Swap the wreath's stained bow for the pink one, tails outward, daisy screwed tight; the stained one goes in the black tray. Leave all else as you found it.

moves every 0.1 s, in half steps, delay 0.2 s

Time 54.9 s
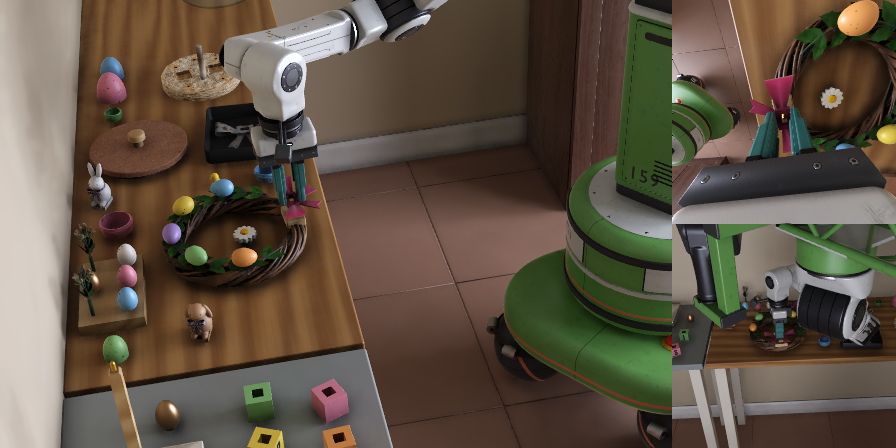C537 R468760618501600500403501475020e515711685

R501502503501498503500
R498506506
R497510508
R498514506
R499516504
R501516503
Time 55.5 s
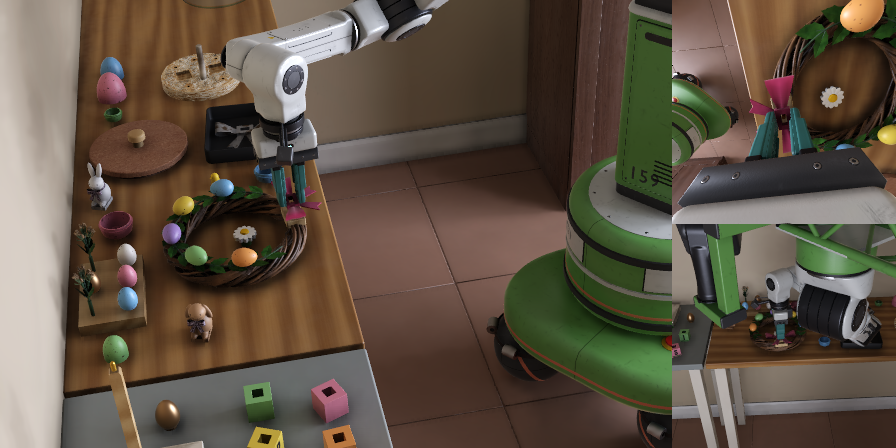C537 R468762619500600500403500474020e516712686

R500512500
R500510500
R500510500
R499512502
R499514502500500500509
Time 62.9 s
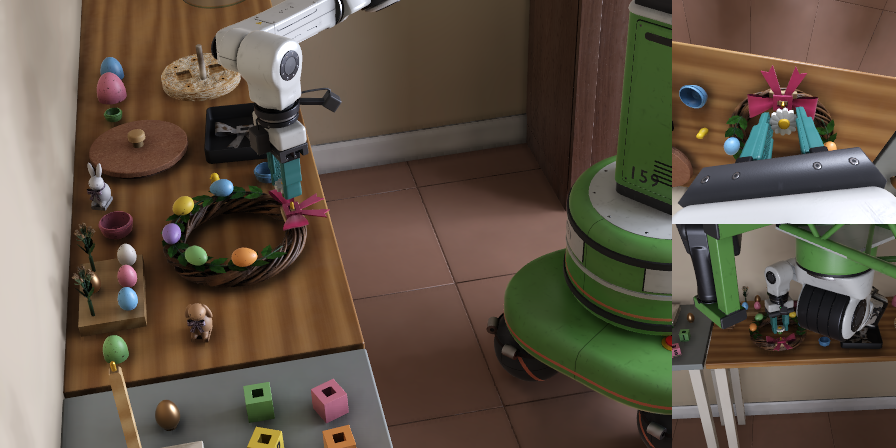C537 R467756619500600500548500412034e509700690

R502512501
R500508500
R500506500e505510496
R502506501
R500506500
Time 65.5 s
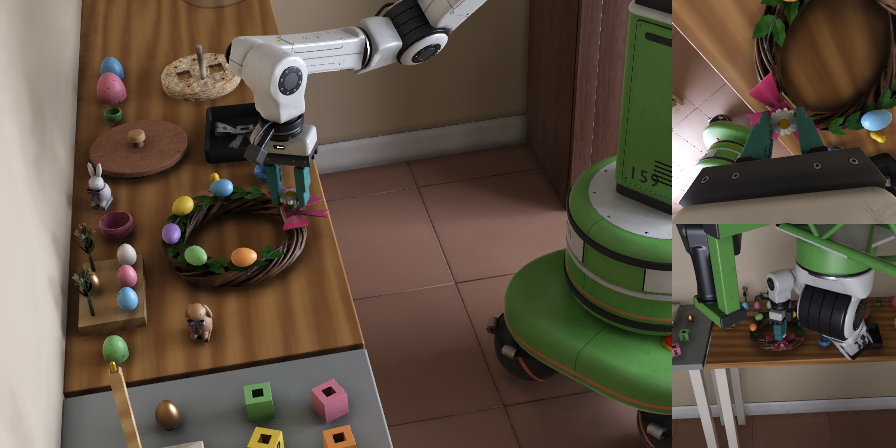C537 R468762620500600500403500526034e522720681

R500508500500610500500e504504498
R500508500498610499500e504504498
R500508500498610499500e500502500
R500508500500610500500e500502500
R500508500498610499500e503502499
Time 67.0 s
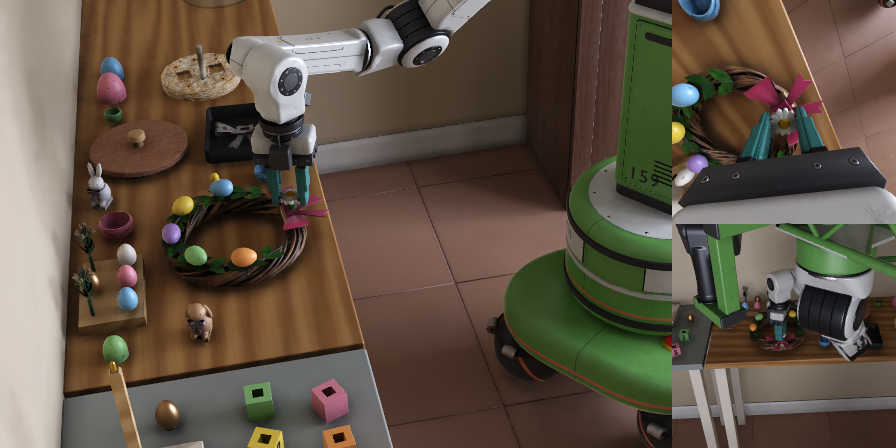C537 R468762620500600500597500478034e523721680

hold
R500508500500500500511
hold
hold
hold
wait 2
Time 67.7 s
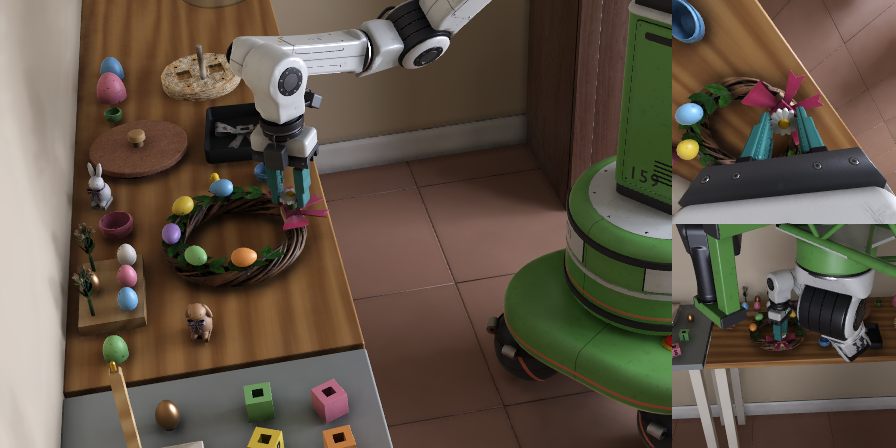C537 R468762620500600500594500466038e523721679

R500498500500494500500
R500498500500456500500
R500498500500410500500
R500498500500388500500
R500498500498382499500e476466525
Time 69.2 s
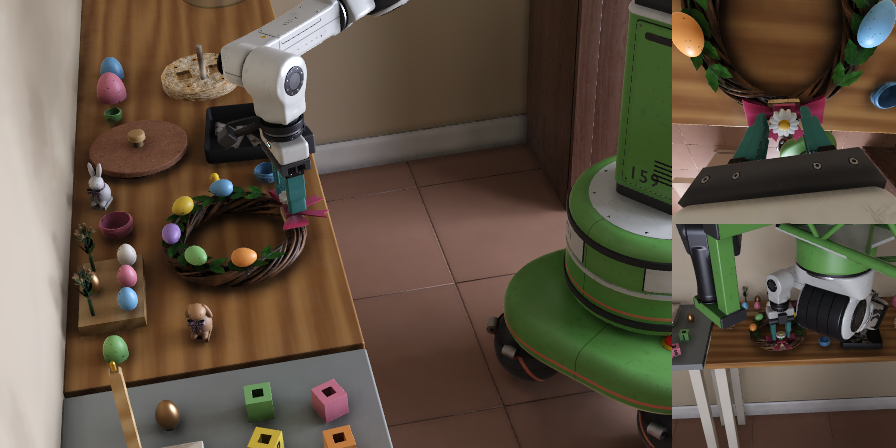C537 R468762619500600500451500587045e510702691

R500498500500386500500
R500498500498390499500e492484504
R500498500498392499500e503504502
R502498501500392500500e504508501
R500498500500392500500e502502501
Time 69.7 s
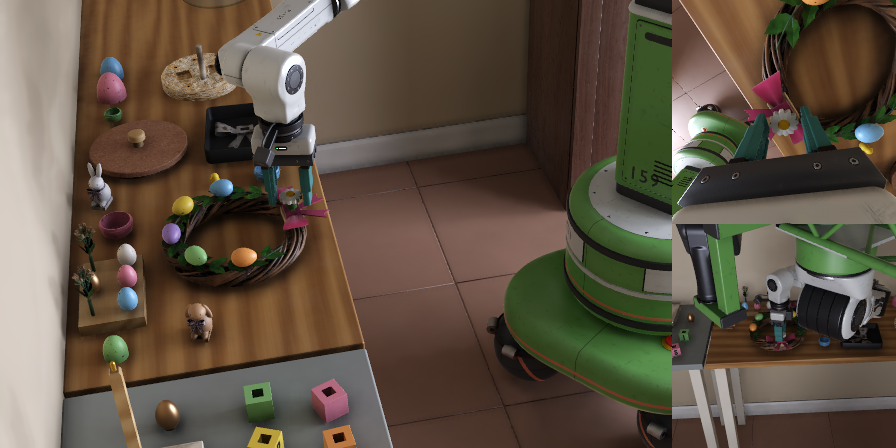C537 R468762620500600500400500500045e506694692

R500498500500392500500e500502500
R500498500500392500500e500498500
R500498500500392500500e502502501
R500498500500392500500e499494502
R500500500500392500500e500500500
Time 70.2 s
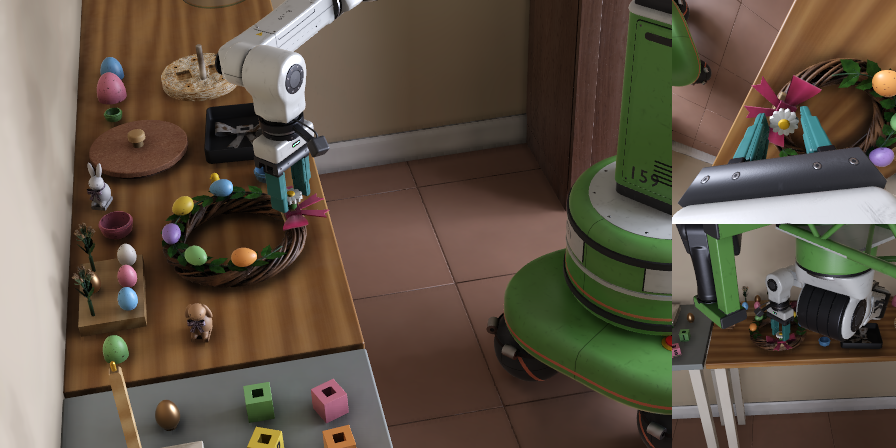C537 R468762620500600500438500421045e507695692

R500498500500396500484e500500500
R500500500500432500500
R500498500500474500500
hold
hold
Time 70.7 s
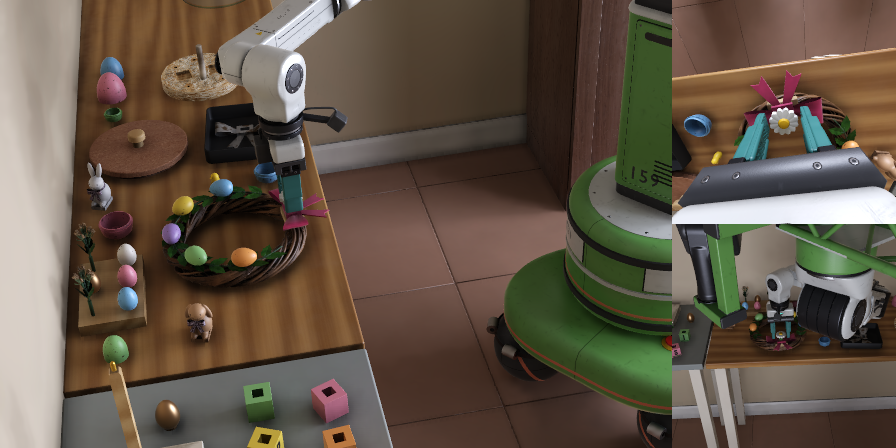C537 R468762620500600500524500403045e507695692

hold
R500500500500506500500
R500504500500542500494e524548492
R500508500500584500500e542576484
R503508499500606500500e535564483
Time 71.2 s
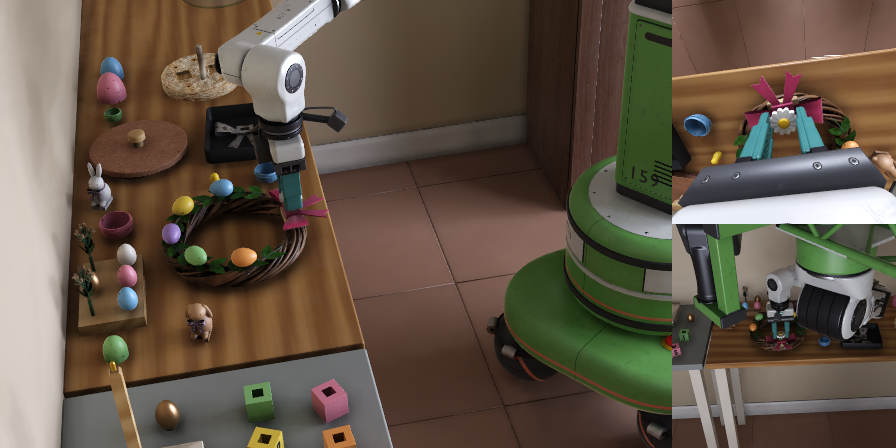C537 R468762620500600500519500402035e506695692

R503508499500612500500e523540487
R503508499500614500500
R503508499500614500500
R503508499500612500500e521532487
R503508499500612500500e524538482
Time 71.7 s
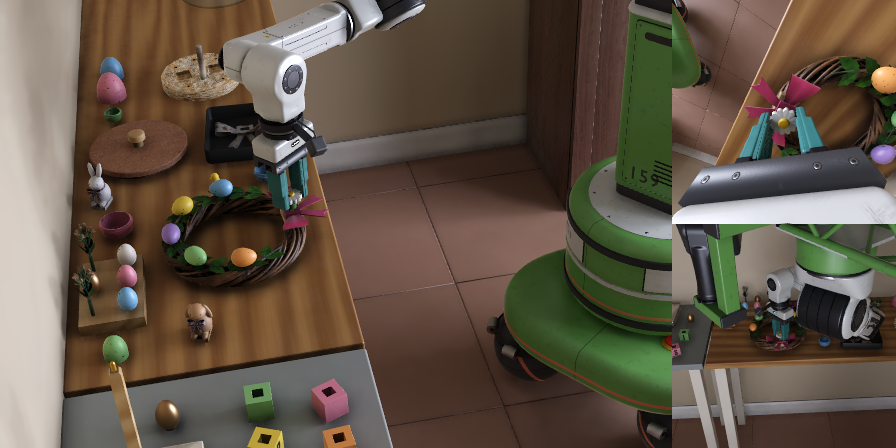C537 R468762620500600500429500430035e513708689

R503508499498614499500e519528486
R503508499498614499500e513516492
R503508499500612500500e508508496
R503508499500612500500e503504499
R503508499500612500500e503504499
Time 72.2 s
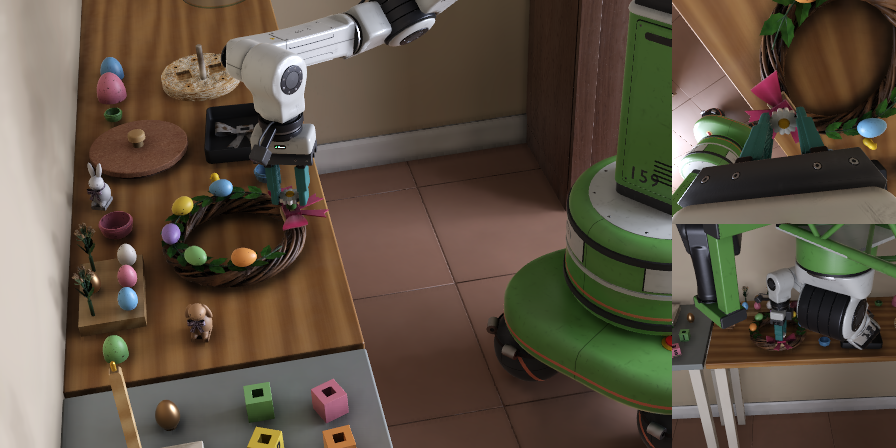C537 R468762620500600500403500526035e517714685

R503508499501612498500e503504499
R503508499501614498500e500500500
R503508499500614500500e502502501
R503508499498612499500e503504499
R503508499499612497500e503502499
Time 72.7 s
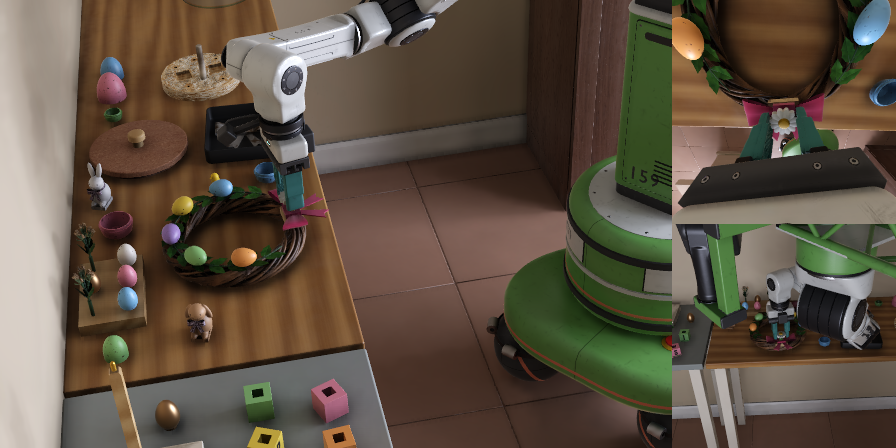C537 R468762620500600500473500596035e517714685

R503508499499614497500e503502499
R503508499498614499500e505506496
R503508499500612500500e504506498
R503508499500612500500e502502501
R503508499498612499500e503504499
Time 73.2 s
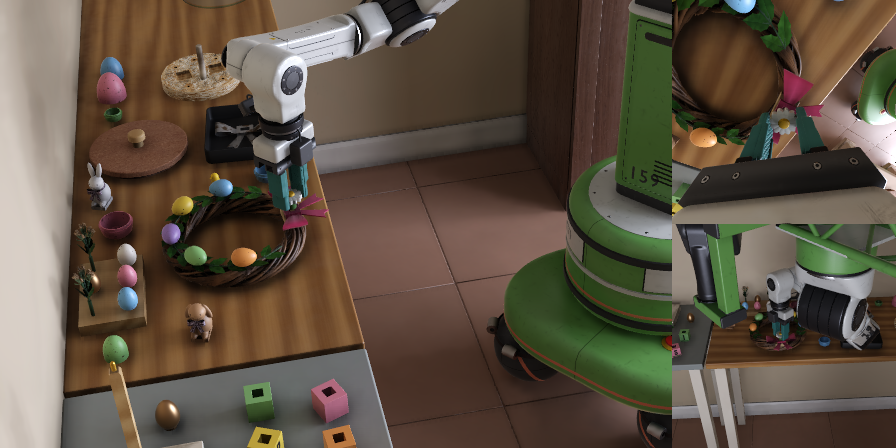C537 R468762620500600500570500572035e518714685

R502508501498608499500e502502501
R502508501500572500500e499500502
R502508501501528498500
hold
R503508499500502500500
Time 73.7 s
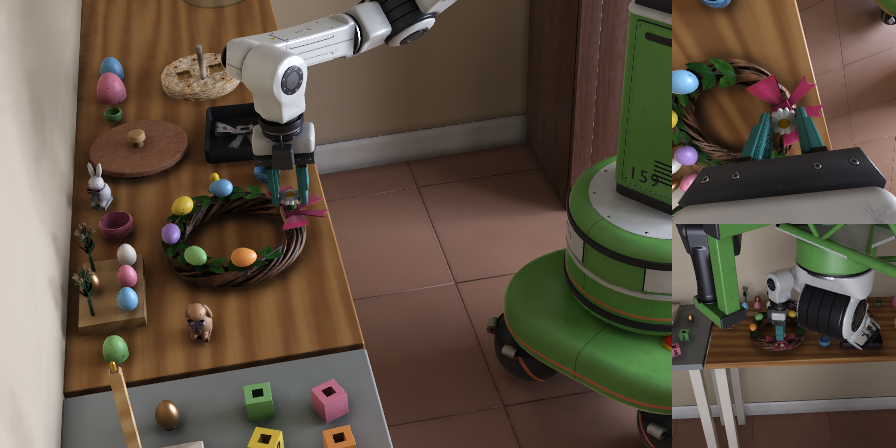C537 R468762620500600500600500499035e517714686

hold
hold
R502508501500500500510
hold
hold
hold
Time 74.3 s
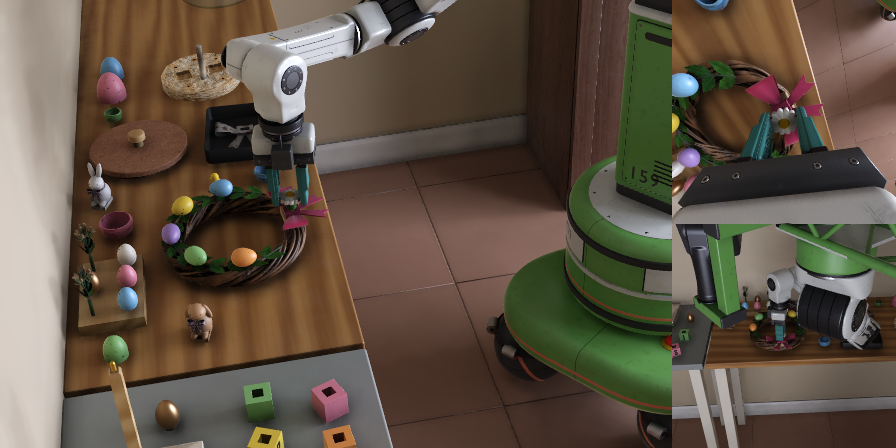C537 R468762620500600500600500496035e517714686

R500500500500494500500
R500498500500456500500
R501500498500410500500e484474513
R500500500500388500500
R500498500500384500500e480468516
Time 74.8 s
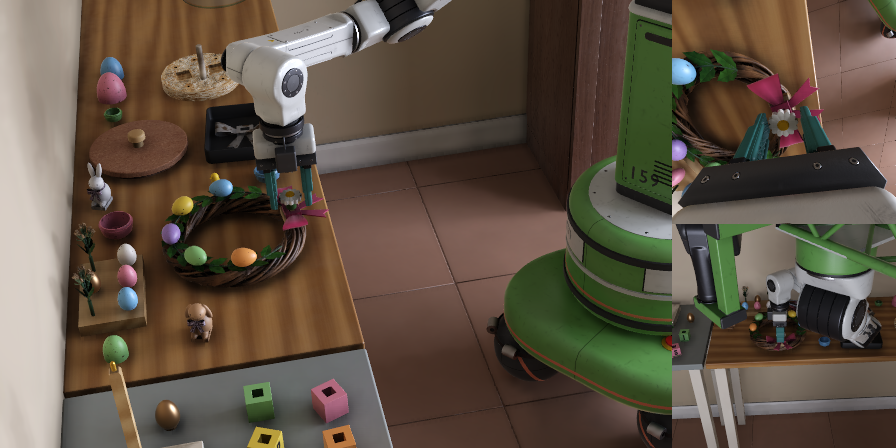C537 R468763620500600500598500518045e517713686

R499498502500382500500
R500498500500382500500e482468512
R500498500500384500500
R502500501500384500500e484470509
R500498500500382500500
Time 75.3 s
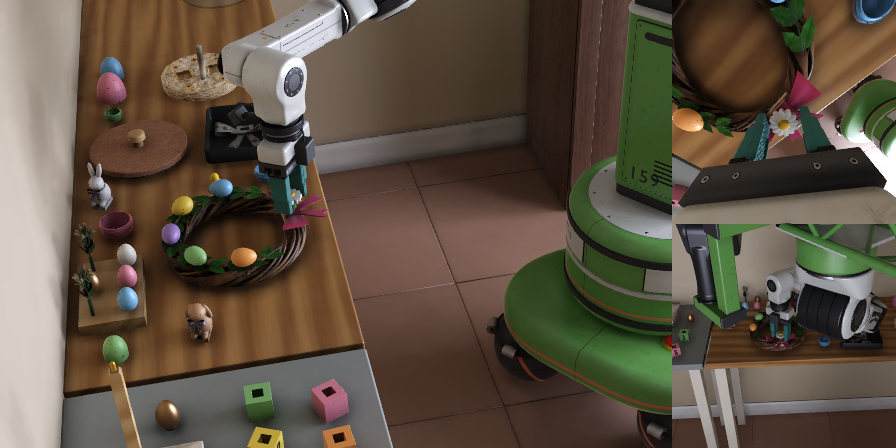C537 R468763619500600500529500596045e511704690

R500498500498382499500e486472507
R500498500498384499500e495490504
R500500500500388500500e501500503
R500500500500388500500e501502498
R500498500500388500500e500500500
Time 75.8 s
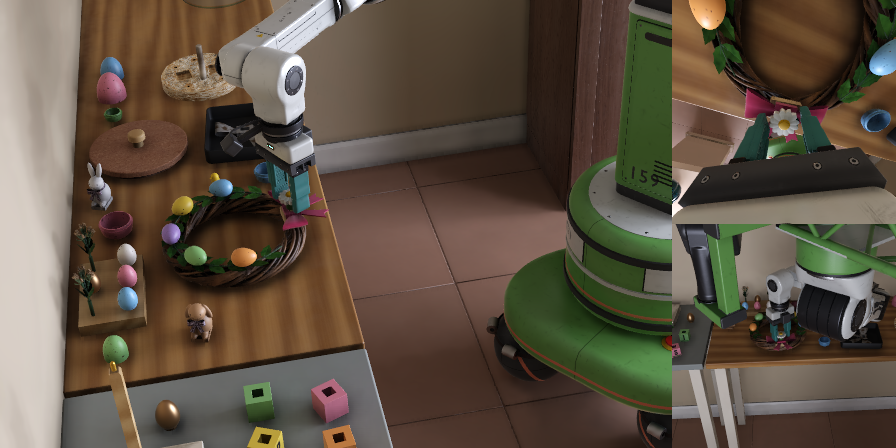C537 R468763620500600500429500571045e507696692

R502498501500388500500e501498503
R502498501500388500500e502500501
R500500500500388500500e500498500
R500500500500388500500e500502500
R500498500500388500500e499498502
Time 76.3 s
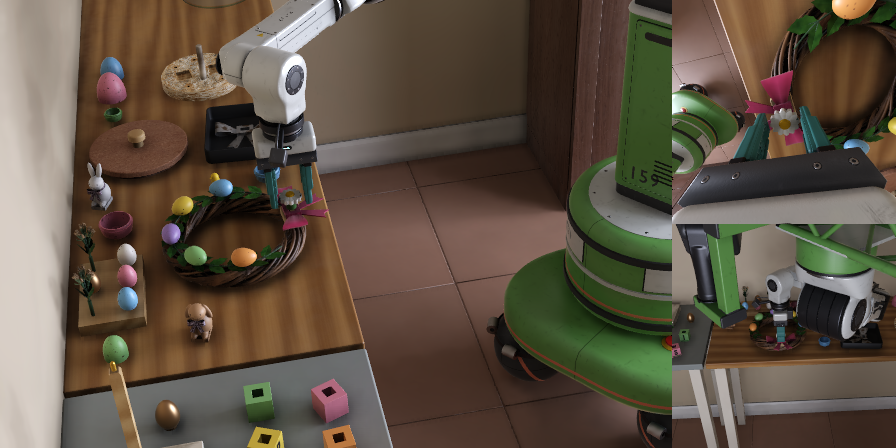C537 R468762620500600500403500475045e507696692

R500498500500388500500e502504501
R500498500500388500500e500498500
R500500500500388500500e501502498
R500498500500388500500e497494501
R503500499500386500500e492484502
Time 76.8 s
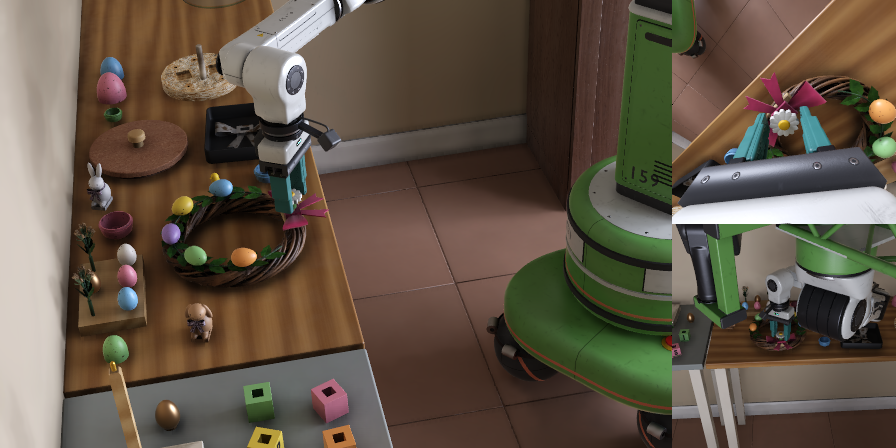C537 R468762620500600500473500404045e507696692

R500498500500402500484
R500498500500446500500
hold
R500500500500498500500
hold
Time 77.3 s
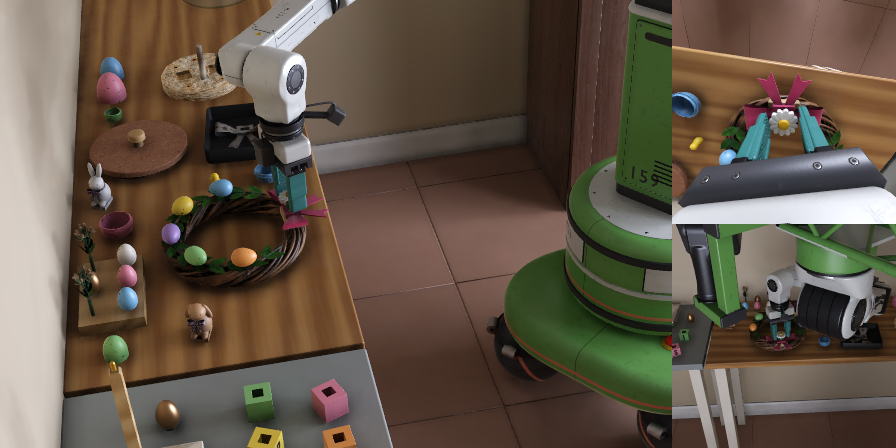C537 R468762620500600500547500412041e506693692

hold
R500500500500518500500e511524498
R500504500500560500500e532566488
R500506500500596500500e537572484
R500508500500610500500e529552486
R500508500500612500500e521538487
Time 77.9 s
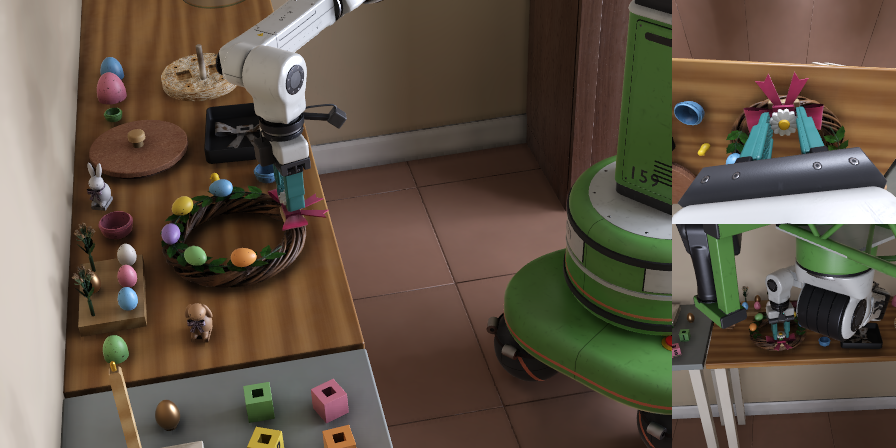C537 R468762620500600500538500408035e509699691

R500508500500612500500e516528491
R500508500500614500500e516524491
R502508501500614500500e518528488
R502508501500612500500e522534486
R502508501500612500500e523534484
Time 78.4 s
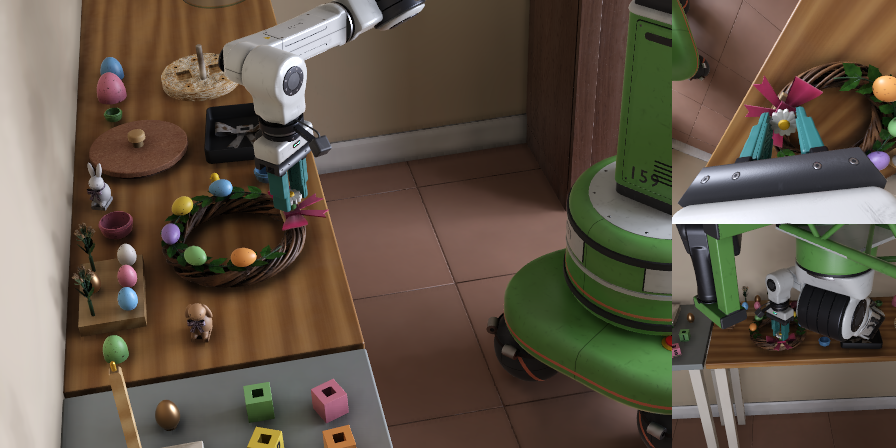C537 R468762619500600500434500425035e514708688

R502508501500614500500e518524488
R502508501500614500500e511512495
R502508501500614500500e503502502
R503508502500612500500e504504501
R503508502500612500500e503504502
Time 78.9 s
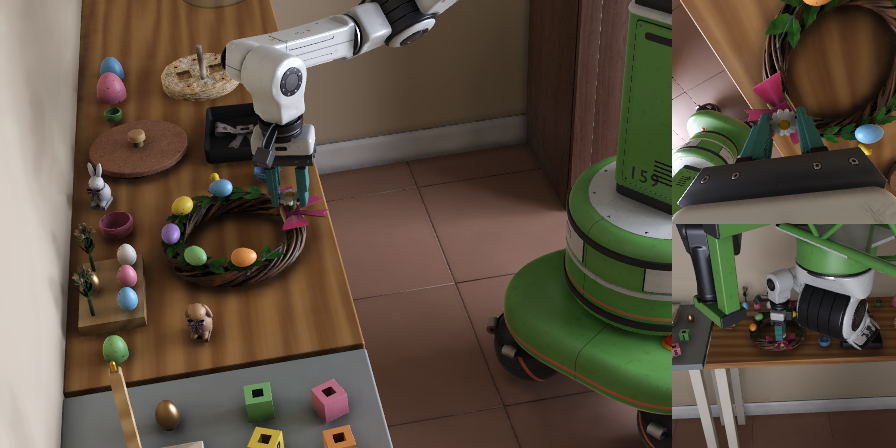C537 R467762619500600500402500519035e517714685

R503508502500614500500e506508499
R503508502501614498500e504506498
R504508501501612498500e500500500
R504508501501612498500e503502499
R504508501501612498500e503504499
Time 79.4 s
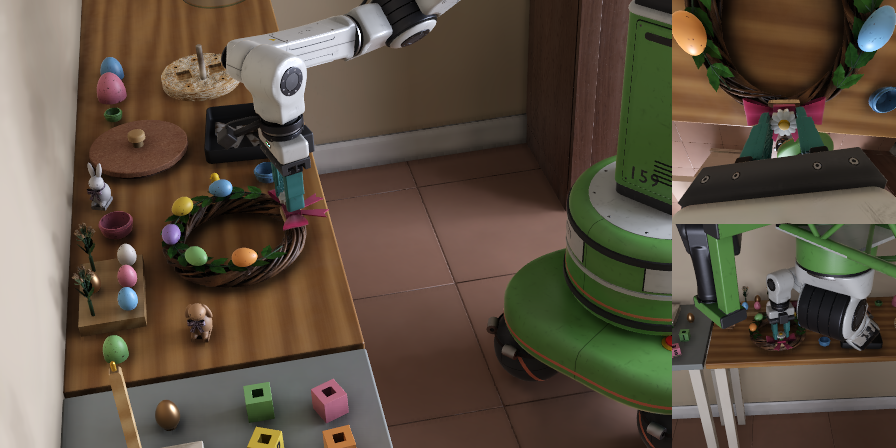C537 R467762620500600500467500594035e518714685

R503508499501612498500e499500502
R503508499501612498500e503504499
R503508499500614500500e504504498
R504508498500614500500e500498500
R504508498500596500500e501502498
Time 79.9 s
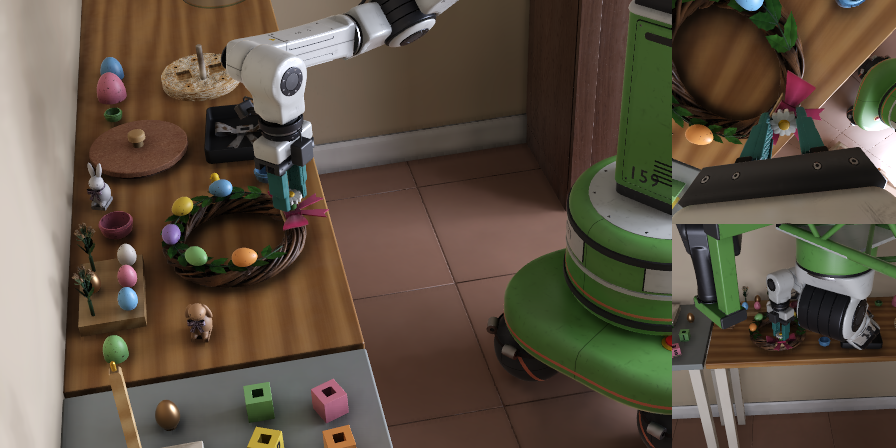C537 R467762620500600500556500583035e518714685

R504508498500552500500
hold
hold
R502508497498500499510
hold
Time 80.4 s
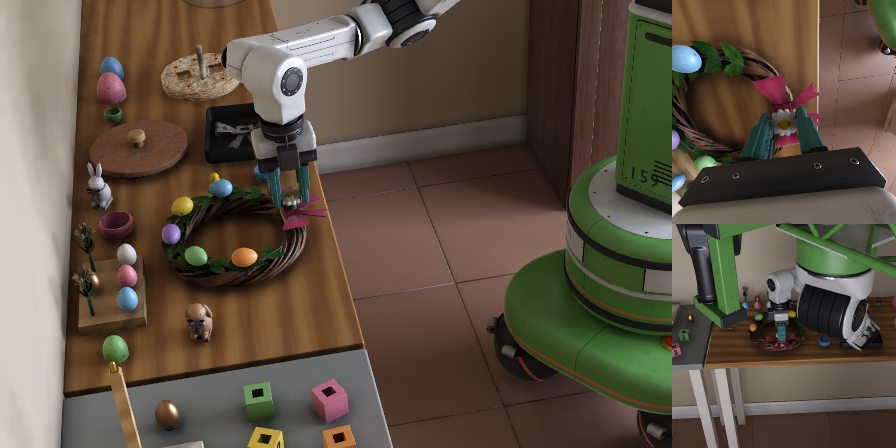C537 R468762620500600500598500522035e518714685

R502508497500500500500
hold
R500500500500498500500
R500498500500462500500e483472515
R500498500500418500500
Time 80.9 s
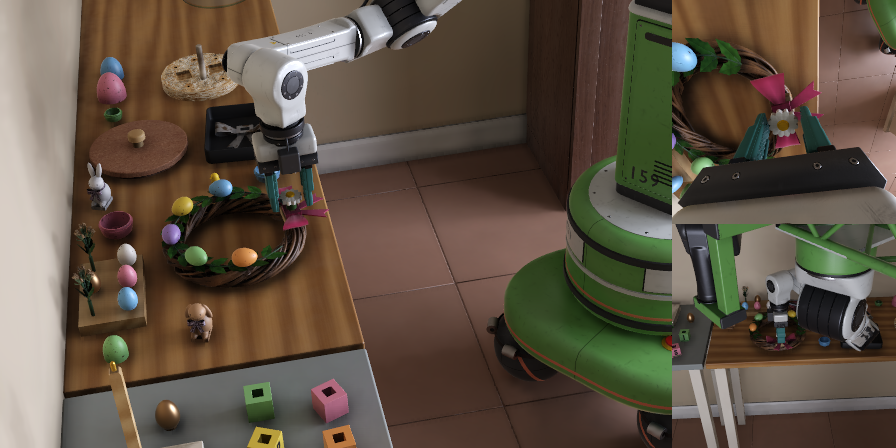C537 R468764619500600500598500522045e518715685

R501498503500396500500e478466519
R502500501498390499500e487480513
R500498500498388499500
R500498500500388500500e483470511
R500498500500390500500e486474507
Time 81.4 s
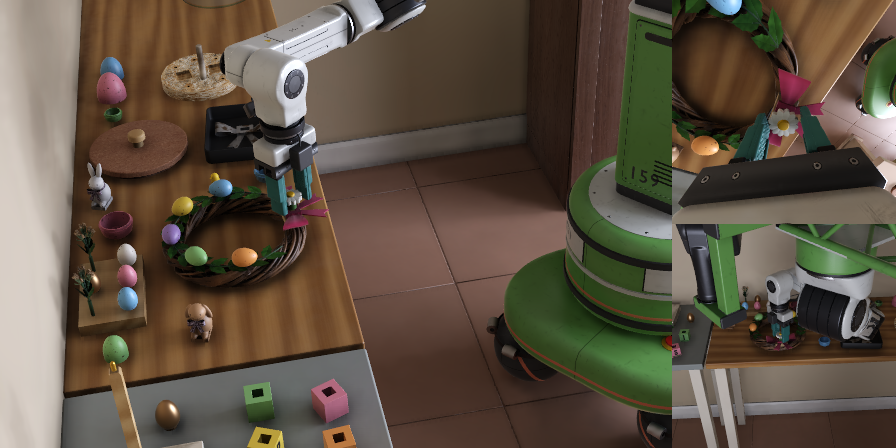C537 R468764619500600500560500580045e513707689

R500498500500390500500e492484504
R500498500500388500500e500500500
R501498498500388500500e503506499
R501500498498388499500e503504499
R500498500498388499500e499498502
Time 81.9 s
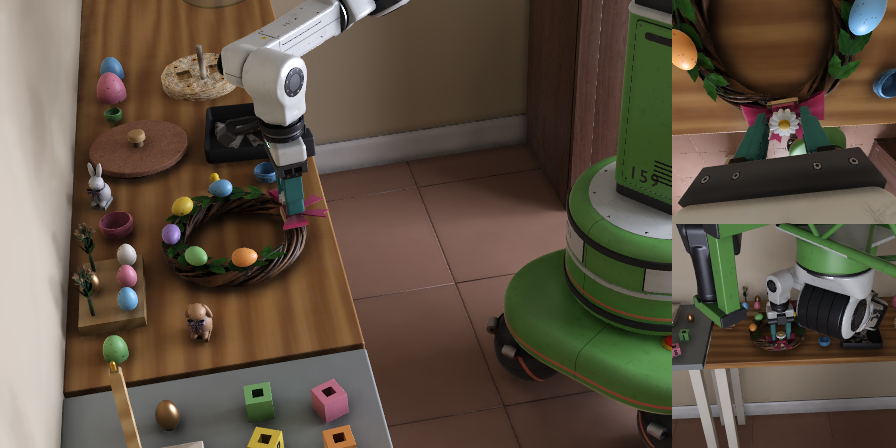C537 R468763620500600500462500593045e510702690

R500498500500390500500e499498502
R500498500499390502500e503504499
R500498500500388500500e500500500
R500500500500388500500e500500500
R500500500500388500500e500498500
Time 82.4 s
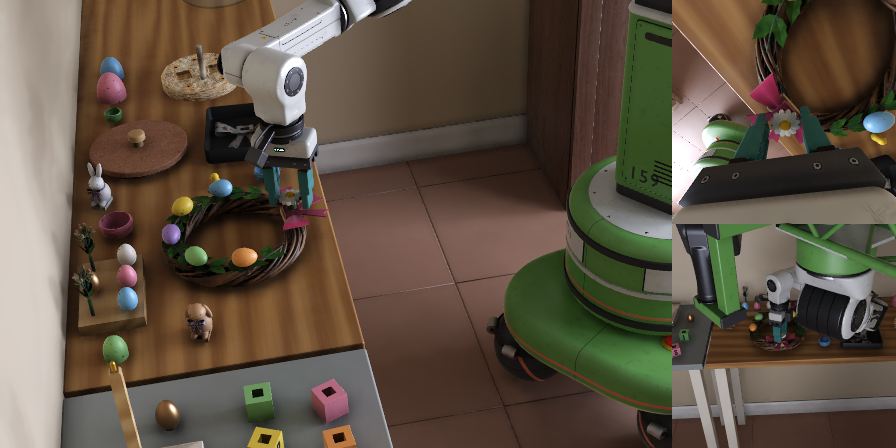C537 R468763619500600500403500525045e511703690

R500498500500390500500e503502499
R500498500500390500500e499498502
R501498498500388500500e500502500
R500498500500388500500e498494503
R500500500500388500500e500498500
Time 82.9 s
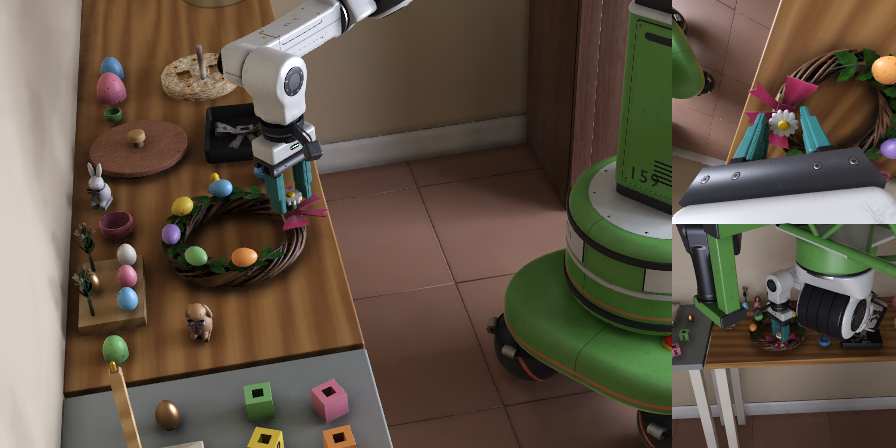C537 R468763619500600500437500422045e510702690

R499498502500388500500e496492502
R500498500500392500484
R500498500500426500500e489482505
R500500500500470500500
R503500499
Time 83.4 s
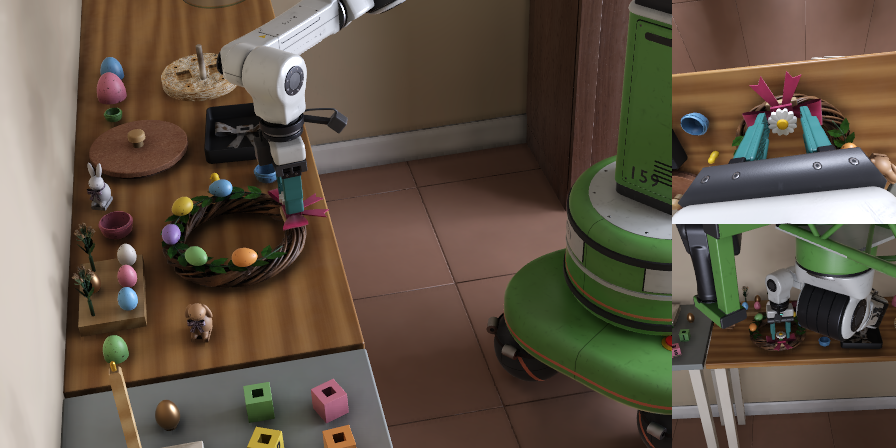C537 R468762619500600500534500406045e509700691

hold
hold
R500498500498504499500
R500502500498538499500
R500506500500580500500e513524494
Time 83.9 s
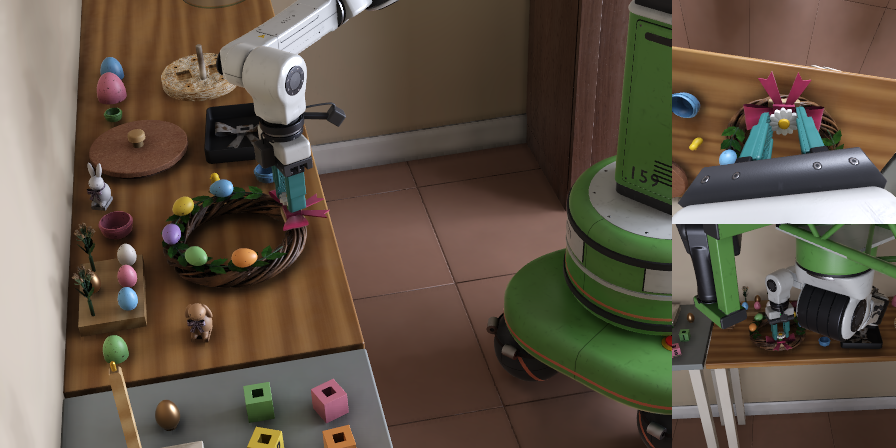C537 R468762619500600500546500411035e509699691

R500506500500604500500e520536492
R501506498500612500500
R501506498500614500500e521534487
R501506498500612500500
R500506500500612500500e523536484
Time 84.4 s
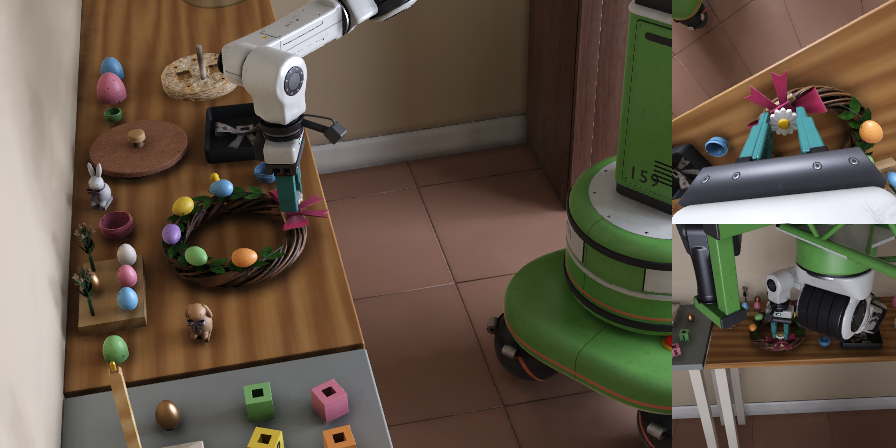C537 R468763619500600500478500402035e511704690

R500506500498612499500
R501506498498614499500e524536482
R501506498500614500500e516524487
R501506498500612500500e506510494
R501506498500612500500
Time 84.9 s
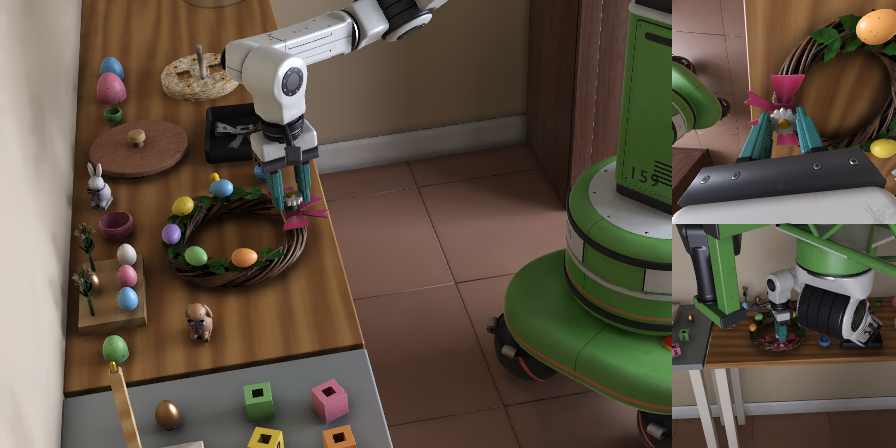C537 R468763619500600500405500469035e517713686

R501508498500614500500e501502498
R501508498500614500500e501502498
R500508500498612499500e501502498
R500508500498612499500e500500500
R500508500498612499500e502504497
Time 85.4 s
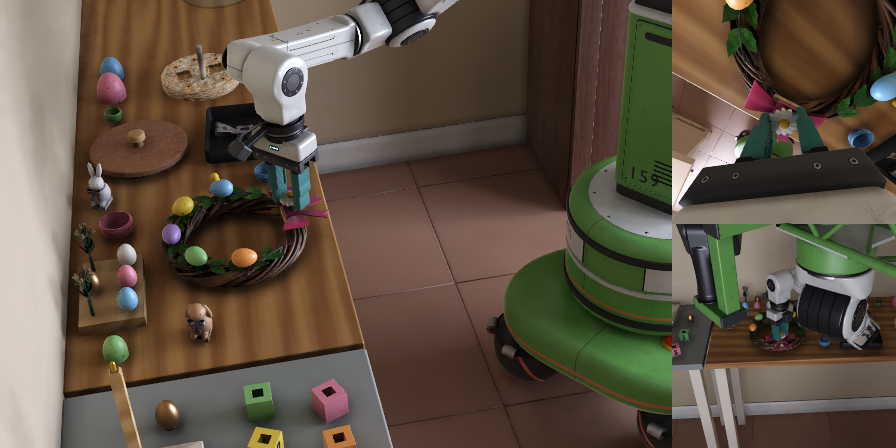C537 R468763619500600500426500567035e518714685

R501508498498612499500e504504498
R501508498498614499500e500500500
R501508498498614499500e504504498
R500508500498612499500e504506498
R500508500498612499500e500500500
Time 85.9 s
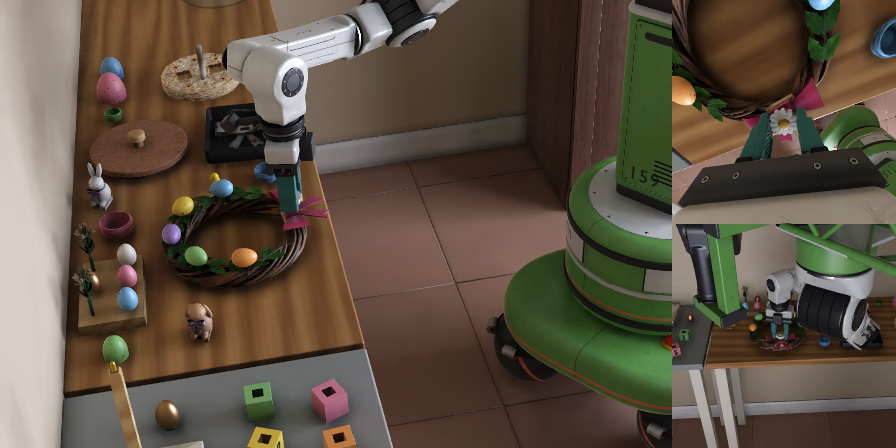C537 R468763619500600500520500598035e518714685

R500508500500614500500e503504499
R500508500500610500500e501504498
R500508500500576500500e501504498
R500508500500532500500
hold
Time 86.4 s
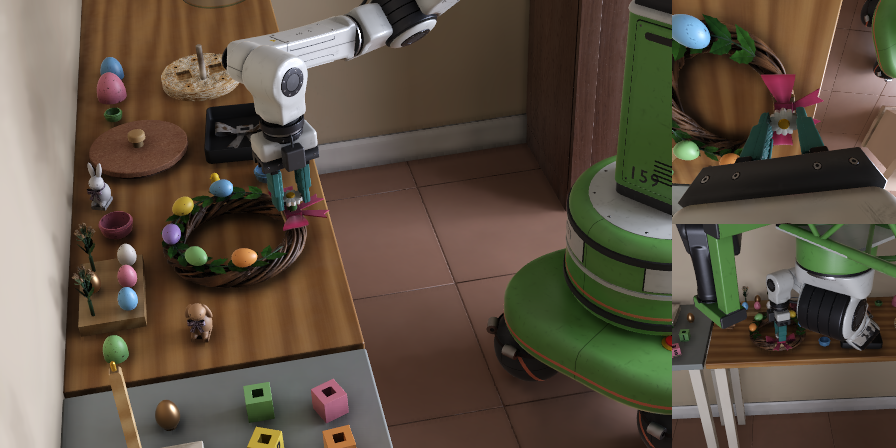C537 R468763619500600500594500534035e518714685

hold
R500508500500500500510
hold
hold
hold
hold
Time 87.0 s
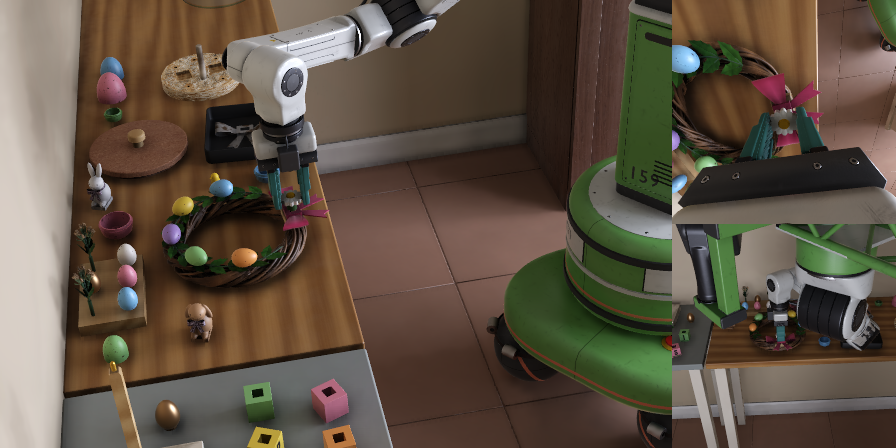C537 R468763619500600500598500520035e518714685

R500498500
R500498500500482500500
R500498500500440500500
R500498500500404500500
R500498500500390500500
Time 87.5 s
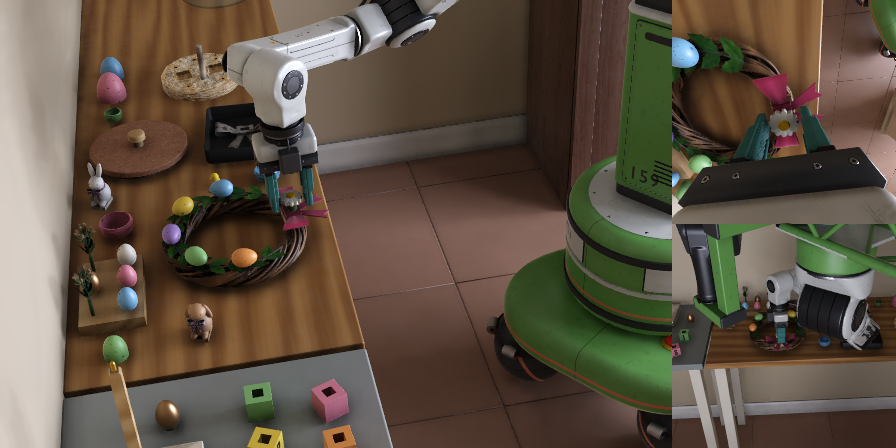C537 R468764619500600500597500525045e518714685

R502498501500390500500e480466516
R501498503500390500500
R500500500500388500500e483470511
R500500500500388500500e489482505
R501498498498388499500e502502501
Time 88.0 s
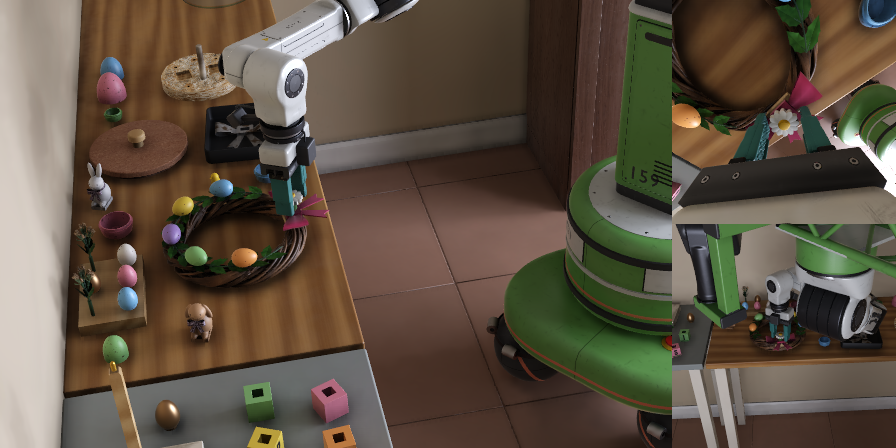C537 R468763619500600500524500597045e512704690

R500496500498388499500e500500500
R500498500500388500500e502502501
R500500500499388502500e500500500
R500500500500388500500e503504499
R499498502500388500500e499496502
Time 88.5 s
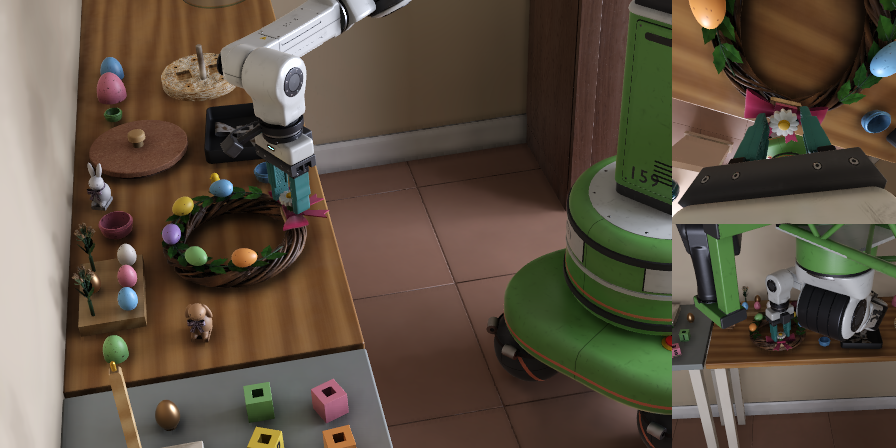C537 R468763619500600500429500570045e510702690

R501498498500388500500e500500500
R500498500500390500500e503504499
R500498500500390500500e500500500
R500498500500388500500e499498502
R500498500500388500500e499496502
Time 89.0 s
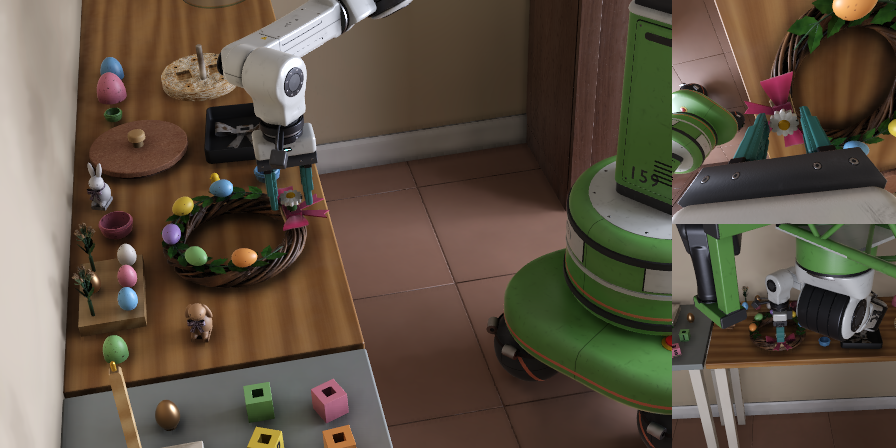C537 R468763619500600500403500474045e511703690

R500500500500388500500e499498502
R500498500500388500500e499498502
R502498501500388500500e503504499
R500498500500388500500e499496502
R500500500500388500500e489482505
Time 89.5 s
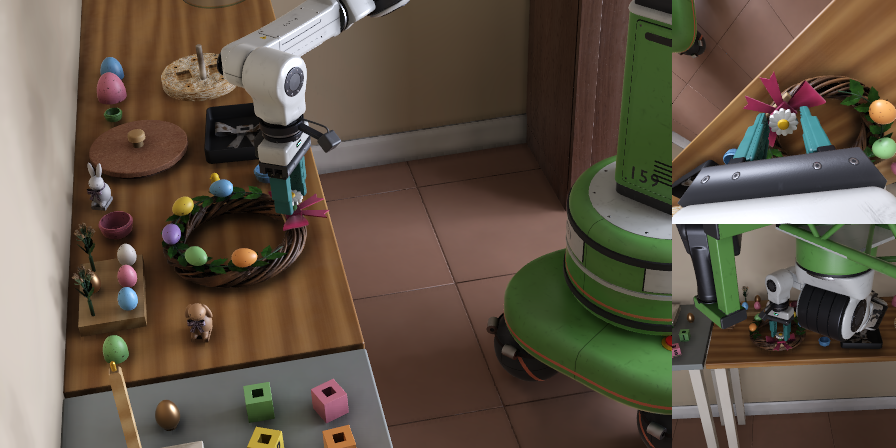C537 R468763619500600500474500404045e510702690

R500498500500406500484
R502498501500448500500
hold
R500500500
hold
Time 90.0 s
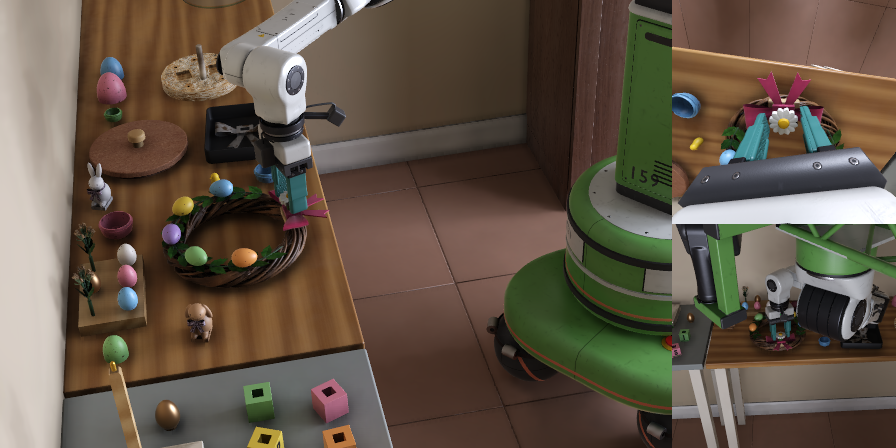C537 R468762619500600500547500412042e508698691

hold
R500500500500518500500e513524494
R500504500500560500500e526546486
R500506500500596500500e527548484
R500508500500610500500
